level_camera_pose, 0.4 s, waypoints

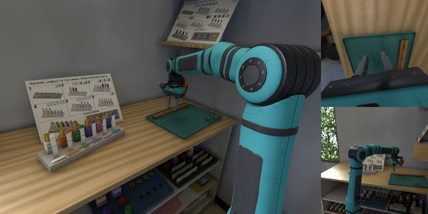R 84 358 869, -1 100 0, -80 -1 60, 36. Camera 488, 2 38 92, 100 -5 0
R521590467499600500420499560036

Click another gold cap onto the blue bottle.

R559594483500600500420500560036
